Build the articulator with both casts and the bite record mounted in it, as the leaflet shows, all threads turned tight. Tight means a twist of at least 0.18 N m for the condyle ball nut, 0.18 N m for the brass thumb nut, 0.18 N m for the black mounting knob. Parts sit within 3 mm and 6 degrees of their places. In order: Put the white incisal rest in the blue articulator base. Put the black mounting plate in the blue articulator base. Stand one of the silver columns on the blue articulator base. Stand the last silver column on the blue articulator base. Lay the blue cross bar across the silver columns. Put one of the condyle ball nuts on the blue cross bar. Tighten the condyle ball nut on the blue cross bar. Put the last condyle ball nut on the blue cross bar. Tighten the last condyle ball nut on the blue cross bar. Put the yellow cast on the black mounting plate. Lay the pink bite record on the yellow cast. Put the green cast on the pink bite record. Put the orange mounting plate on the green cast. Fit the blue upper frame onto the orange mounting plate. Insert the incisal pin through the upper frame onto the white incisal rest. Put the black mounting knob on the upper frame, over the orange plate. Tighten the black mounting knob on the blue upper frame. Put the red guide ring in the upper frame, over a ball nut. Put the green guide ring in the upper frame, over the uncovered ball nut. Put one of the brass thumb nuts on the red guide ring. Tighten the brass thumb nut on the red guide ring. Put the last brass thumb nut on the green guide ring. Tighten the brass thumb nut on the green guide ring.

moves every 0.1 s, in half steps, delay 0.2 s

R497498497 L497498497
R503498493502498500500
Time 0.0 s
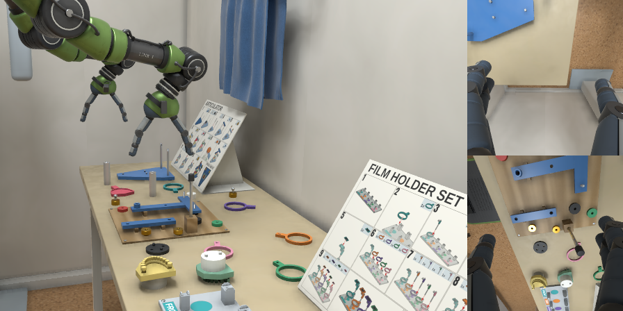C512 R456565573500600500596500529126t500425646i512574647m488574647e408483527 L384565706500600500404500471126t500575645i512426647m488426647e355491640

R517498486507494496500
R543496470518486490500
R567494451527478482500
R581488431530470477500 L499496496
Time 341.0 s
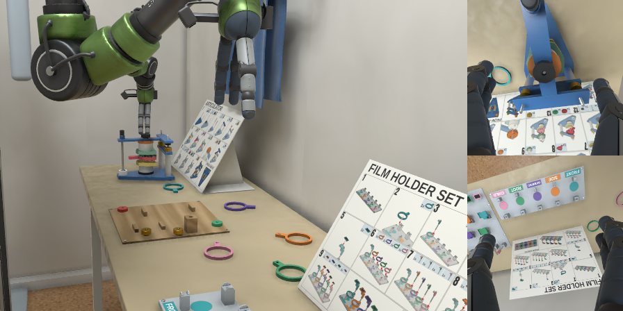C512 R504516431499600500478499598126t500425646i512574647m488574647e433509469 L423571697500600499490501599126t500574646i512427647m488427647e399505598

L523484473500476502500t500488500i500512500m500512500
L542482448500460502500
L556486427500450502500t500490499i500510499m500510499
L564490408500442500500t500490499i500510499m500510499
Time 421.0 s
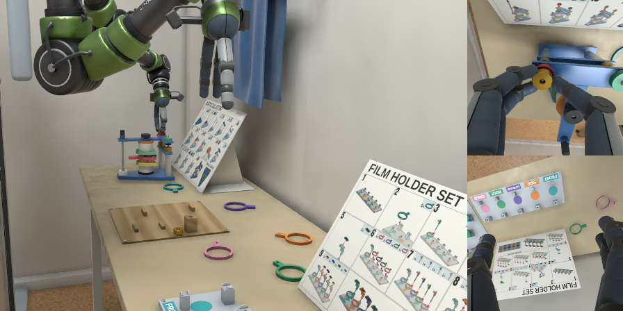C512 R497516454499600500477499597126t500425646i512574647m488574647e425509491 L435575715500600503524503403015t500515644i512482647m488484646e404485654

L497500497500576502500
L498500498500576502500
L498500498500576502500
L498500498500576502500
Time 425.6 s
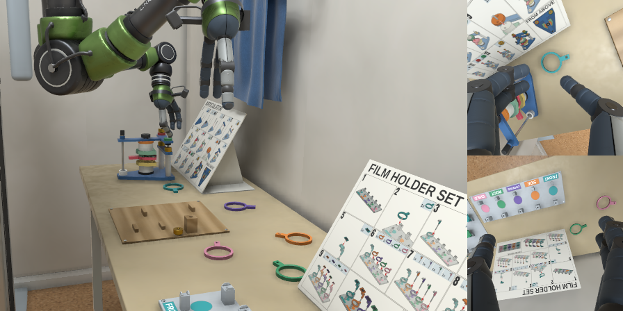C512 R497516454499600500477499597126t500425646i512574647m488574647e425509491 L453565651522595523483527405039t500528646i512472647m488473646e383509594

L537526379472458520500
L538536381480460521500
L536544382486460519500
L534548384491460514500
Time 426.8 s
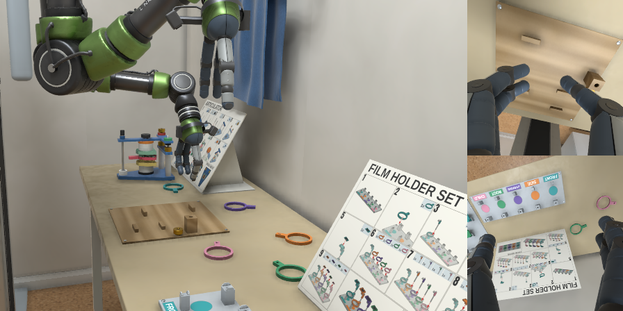C512 R497516454499600500477499597126t500425646i512574647m488574647e425509491 L473586589496600504554505416039t500528646i512472647m488473646e382509595

L521534426499468496500
L513520454499480496500
L504508479
hold
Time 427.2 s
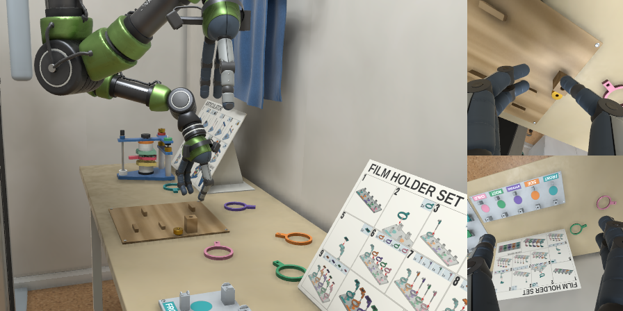C512 R497516454499600500477499597126t500425646i512574647m488574647e425509491 L478594572495600504572506431039t500528646i512472647m488473646e387509594

hold
hold
hold
hold
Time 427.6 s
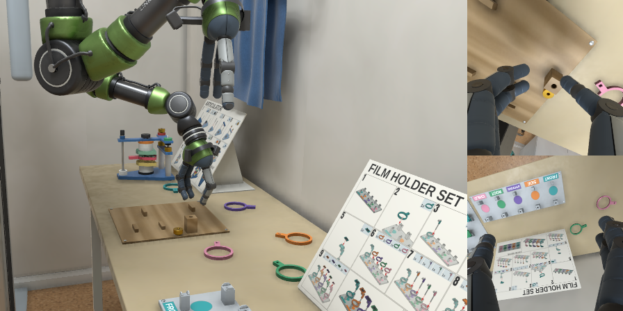C512 R497516454499600500477499597126t500425646i512574647m488574647e425509491 L479595570496600504575505434039t500528646i512472647m488473646e388509594

L498500502
L497500505
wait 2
L498500500
hold
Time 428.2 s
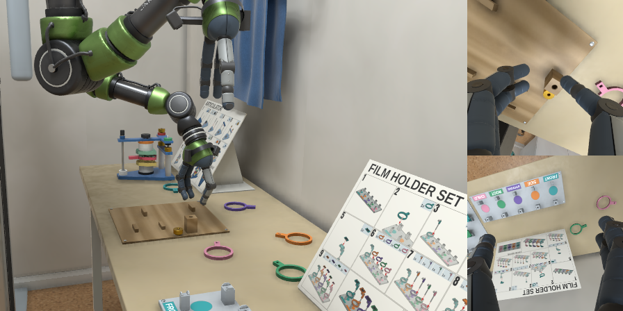C512 R497516454499600501477499597126t500425646i512574647m488574647e425509491 L479595570496600504575505434039t500528646i512472647m488473646e388509594

hold
B494495500
B482485501
B472477501
B469474501
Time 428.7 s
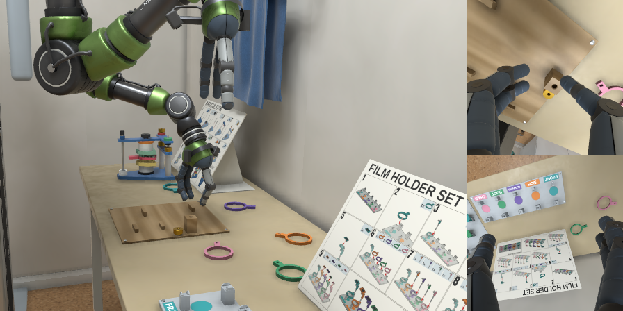C512 R497516453499600500477500597126t500425646i512574647m488574647e425509490 L478596569496600503575505434039t500528646i512472647m488473646e388509593

B473478501
B484487501
hold
hold
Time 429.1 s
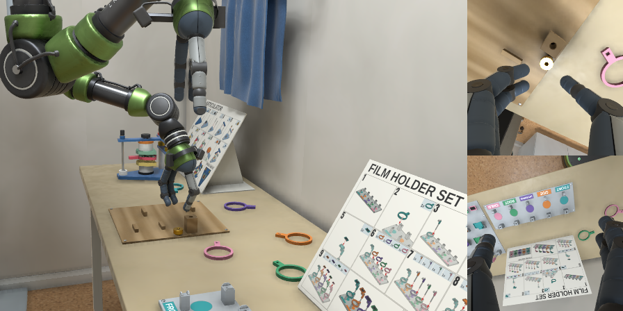C512 R487516436500600501477499597126t500425646i512574647m488574647e417509477 L469595553497600504575505435039t500528646i512472647m488473646e379509580

hold
hold
hold
hold
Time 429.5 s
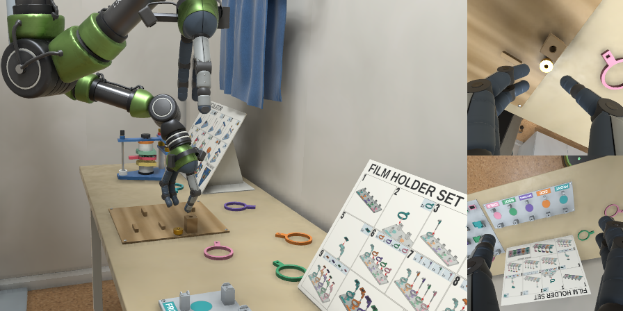C512 R490516440499600500477500597126t500425646i512574647m488574647e417509476 L471596556496600503576505435039t500528646i512472647m488473646e379509578

hold
hold
hold
hold
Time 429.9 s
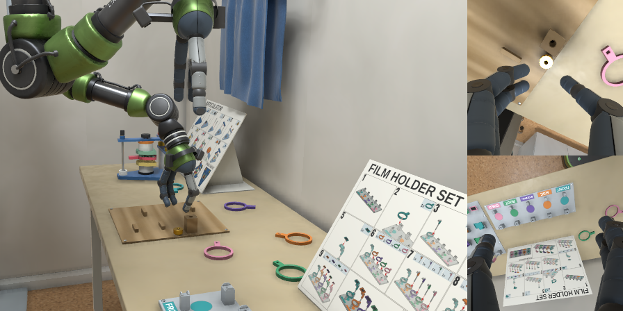C512 R488516437500600501477499597126t500425646i512574647m488574647e416509476 L469595554496600504575505435039t500528646i512472647m488473646e379509578

hold
L498502500
L495520497
L495542495
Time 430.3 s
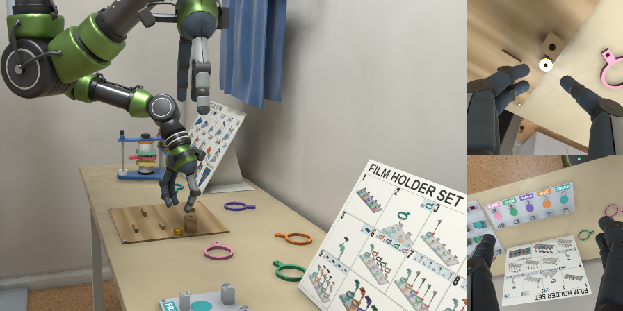C512 R489516439499600500477499597126t500425646i512574647m488574647e417509476 L470595555496600503576505435039t500528646i512472647m488473646e379509578

L497564497
L500574498500502500500
L500566500
L500548500
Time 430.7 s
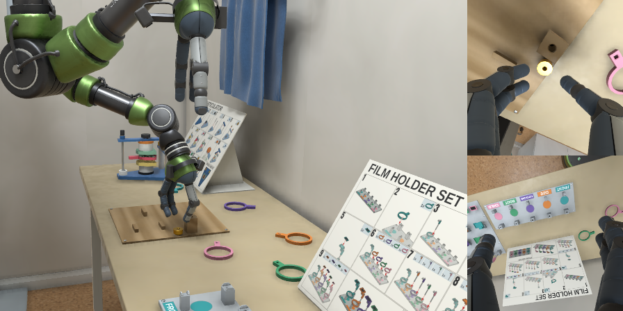C512 R488516438499600501477499597126t500425646i512574647m488574647e417509476 L470604554496600504575505435039t500528646i512472647m488473646e382508578

L498524500
hold
hold
hold
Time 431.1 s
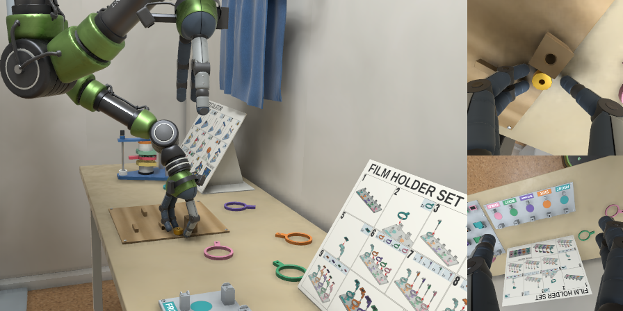C512 R489516438499600500477499597126t500425646i512574647m488574647e417509476 L470612554496600504575506434039t500528646i512472647m488473646e388508577

L498500500
Lt500495500i500505500m500504500
Lt500489500i500512500m500512500
Lt500493498i500506498m500505499
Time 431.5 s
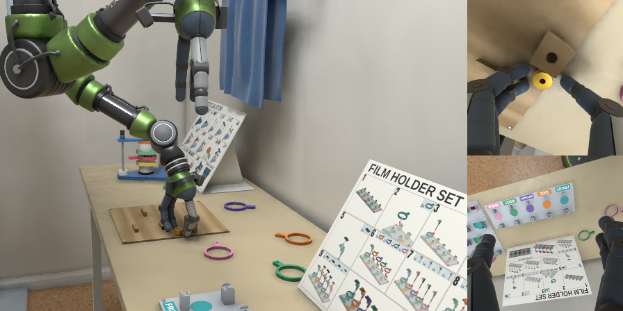C512 R489516438499600501477499597126t500425646i512574647m488574647e417509476 L470612554496600504575505434039t500528646i512472647m488473646e388508577

Lt500497500i500503500m500502500
Lt500498500i500502500m500501500
Lt500489497i500510498m500509498
Lt500498500i500503500m500502500
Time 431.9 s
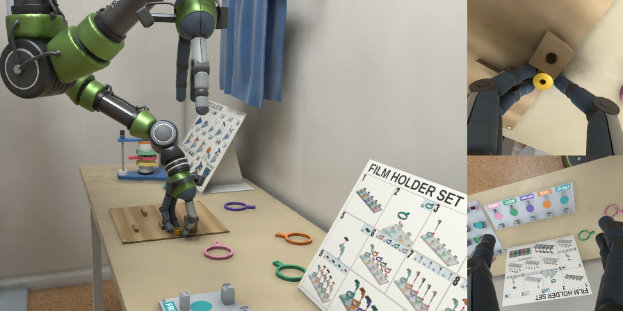C512 R489516438499600500477499597126t500425646i512574647m488574647e417509476 L470612554496600504575505434024t500520645i512480646m488479646e388508577

Lt500497499i500503499m500502500
Lt500489496i500510497m500507498
Lt500480491i500516494m500514495
L498496500t500482492
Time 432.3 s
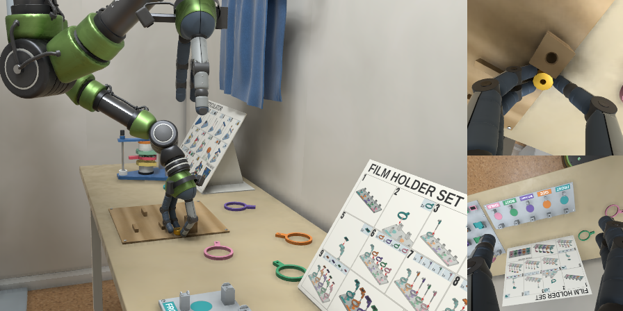C512 R489516438499600500477499597126t500425646i512574647m488574647e417509476 L470612554496600504575505434019t500518645i512482647m488482646e388508577

L498484500i500516494
L498466500500498500500t500485494
L498440500500492500500
L496416501500484500500t500486494
